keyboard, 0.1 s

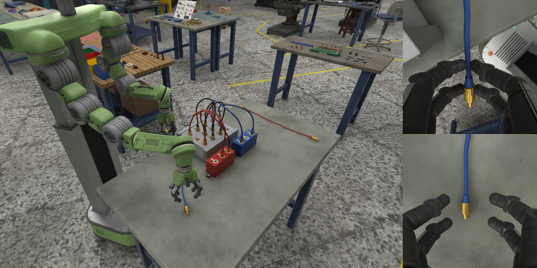R -67 779 617, 0 100 -1, 96 0 28, 50, tips 18 -33 146, 18 33 146, -18 33 146, -18 -33 146. L -196 797 1056, 0 100 2, -96 0 -29, 3, tips 18 7 146, 18 -12 147, -18 -13 145, -18 12 144. Base. Camera 852, 0 60 80, 100 1 0

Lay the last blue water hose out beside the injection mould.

R> a2 f12 s1 e1 x19 thumb 0 -1 0 index 0 2 0 middle 0 2 0 ring 0 -2 0 L> x3
